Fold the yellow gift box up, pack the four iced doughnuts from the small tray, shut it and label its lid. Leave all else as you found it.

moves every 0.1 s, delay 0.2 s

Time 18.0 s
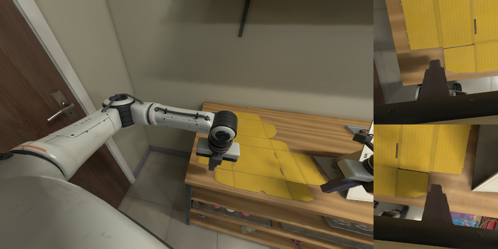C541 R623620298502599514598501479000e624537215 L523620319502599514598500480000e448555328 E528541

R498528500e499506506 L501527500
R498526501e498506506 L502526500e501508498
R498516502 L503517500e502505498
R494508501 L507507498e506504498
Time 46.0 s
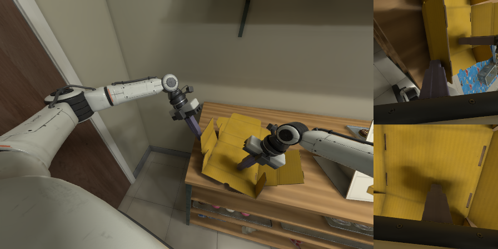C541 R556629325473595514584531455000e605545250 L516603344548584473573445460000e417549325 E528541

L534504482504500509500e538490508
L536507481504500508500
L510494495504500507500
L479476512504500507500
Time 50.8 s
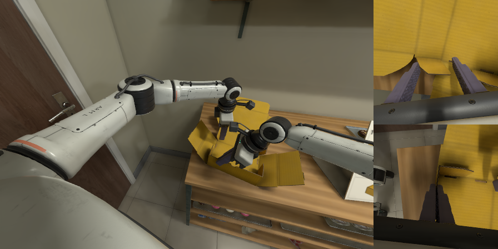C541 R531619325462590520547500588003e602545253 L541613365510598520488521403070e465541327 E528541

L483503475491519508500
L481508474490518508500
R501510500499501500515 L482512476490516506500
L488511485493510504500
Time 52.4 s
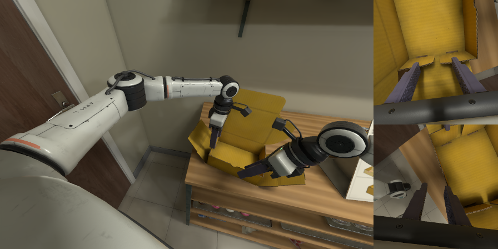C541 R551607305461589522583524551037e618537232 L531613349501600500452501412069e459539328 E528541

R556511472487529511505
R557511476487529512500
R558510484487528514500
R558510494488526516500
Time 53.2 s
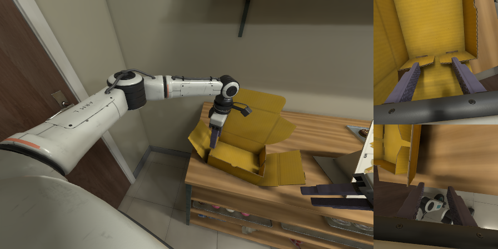C541 R598615290446579529572561466050e626543199 L531612349500600501452501412069e459538328 E528541

R512509544504500507500
R508506530503500504500
hold
R500501503
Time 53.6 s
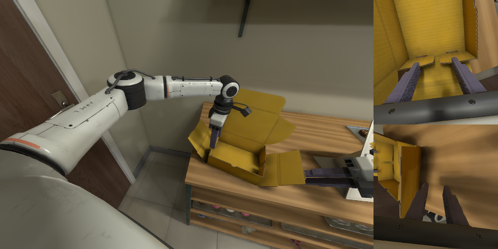C541 R607619310435568534560573467032e622551219 L531612349500600501452501412069e459539328 E528541

hold
hold
L499505501
R500501501
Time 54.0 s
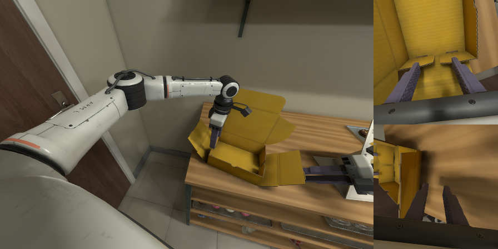C541 R607619311435568535560573468032e621552223 L531612349500600501452501412069e459539328 E528541

R501501501
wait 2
R494491505498500495512 L500505501499500501500
R488481509495500490523 L500506500498500502500
R486477511494499489500
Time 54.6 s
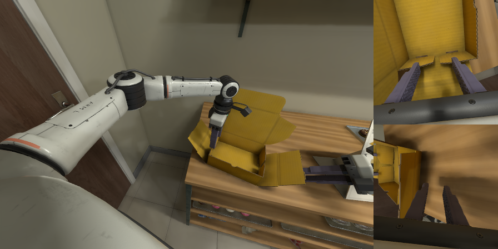C541 R607619311436568535560573468032e621552223 L531612349501600500452501412069e459539328 E528541

R486480511493499489519
R483482512494500489500
R480485513494500489503e494476515 Le502503501
R478489513494500490500e491478519
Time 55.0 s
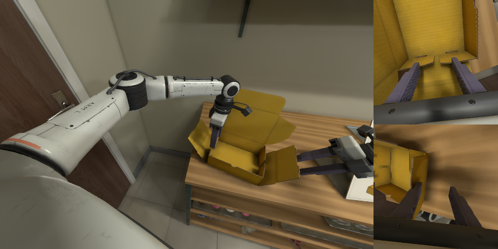C541 R601609316449582527572557462058e621543225 L531612349499600499452499412068e460539328 E528541

R477491513494500490503e488480522 Le500506499
R476494513494500490500
R475497514495500490500
R475505514496499491500
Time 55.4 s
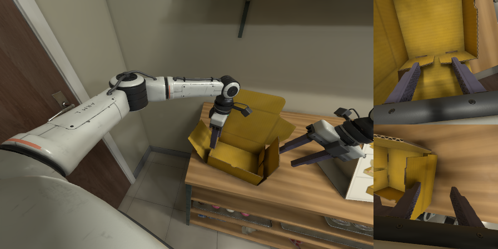C541 R591604321464591519580541457064e617533233 L531612349499600500453499412068e460539328 E528541

R477513513496499493500
R480521511496500494500 L499506501
R484526509496500493486
R488523507495500491500e478500523
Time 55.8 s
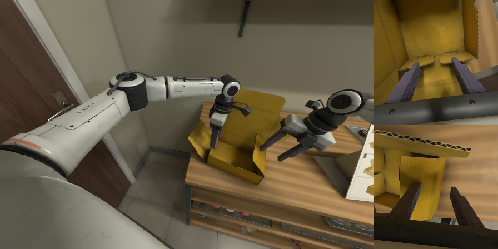C541 R580607327476596513585527455064e609529244 L531612349499600500453499412068e460539328 E528541

R491519505495500491477
R496522503494500490500
R501528500494500490494 L500504501
R501532499496500493500 L500493500500499500500
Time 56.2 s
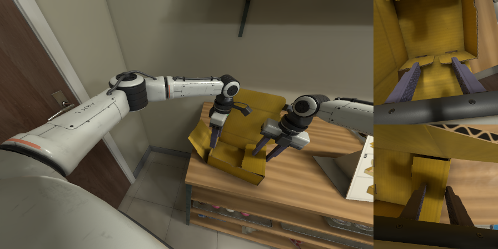C541 R576615329490599506588512454041e601529254 L531612349500600499452499412068e460539328 E528541

R501532499498500496490 L502480497500497498472
R504520497499499498484 L514474487497489489500
R506509495500500500472 L527477476494480481460e477499504
R508507494499500500500 L532484472493477477460e472503504
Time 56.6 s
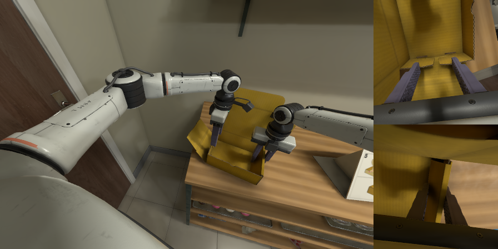C541 R576626329500600500588500453028e593534260 L532606347503600499456501410069e458538328 E528541

R508506494 L533488472495477476460
R507505495 L529494472498477475467
L526500471500477475478
L523503471501477476500
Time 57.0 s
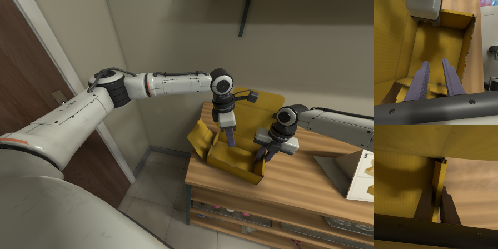C541 R578625328499600501588502453013e595534258 L546599335538592500491504401027e447539330 E528541

L521503471501479477495
R502504498 L524505474502481479500
L530506478503482481500
L536509482503485484500
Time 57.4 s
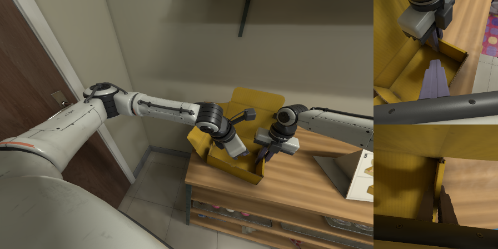C541 R579626328500600501588500453009e595534259 L555601322565573519525503403000e439547329 E528541

L539511486503488487500
L527509492503493493500
R501504499 L510504498502497497500
hold
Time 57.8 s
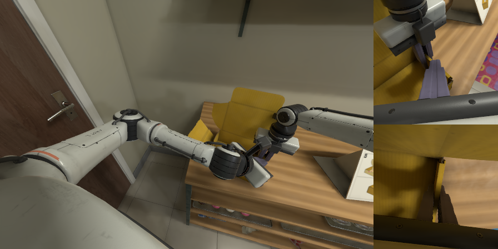C541 R579626328500600501589500454009e595534259 L571605314574557536545499411000e452566324 E528541

R501504498
L501500501
hold
R501505499 L500508500
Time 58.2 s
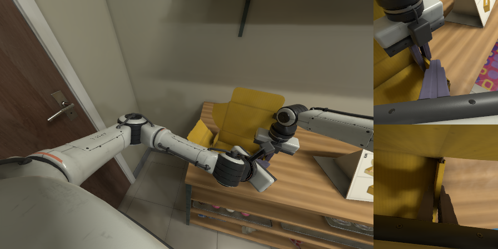C541 R579626328500600501589500453009e595534258 L572605314574556538546500411000e455568322 E528541

R501507499499500501510 L498518500
R501507499499500501504 L497520500e497505498
R501508498 L497518500e497503499
L496521499498500503500e498505498
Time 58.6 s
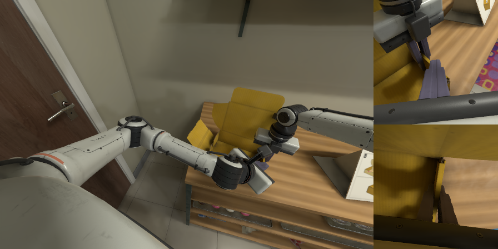C541 R579626328500600501589500454012e595534259 L572608314575554539546500411000e455571322 E528541

R501501500500500500500 L495523499e499507497
R501501501 L495523500
L495523501
hold
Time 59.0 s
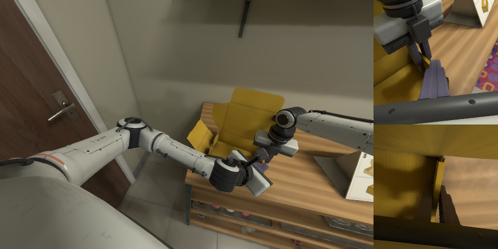C541 R579628328500600500589500454013e595535259 L572609314576552539545500411000e454571322 E528541

hold
hold
hold
hold
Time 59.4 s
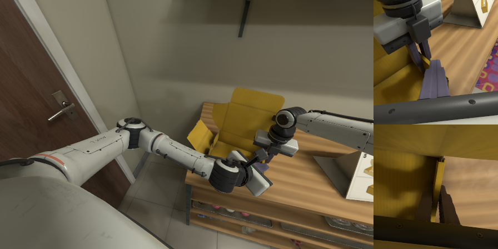C541 R579628328500600500589500454013e595535259 L572609314577551539545500411000e453572322 E528541

hold
R501501502
R502501502
hold
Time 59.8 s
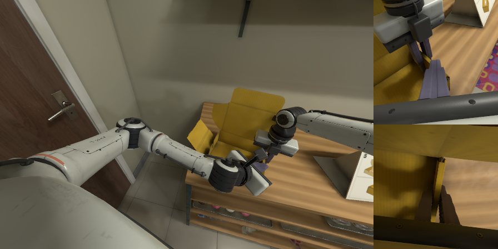C541 R579628328500600500589500454013e596535259 L572609314576551539546500411000e453572322 E528541

hold
R501501501500500500487 L499505501
L497489504496499506500
L479478512491497503500e481479511
L456477520486495500510e452476513
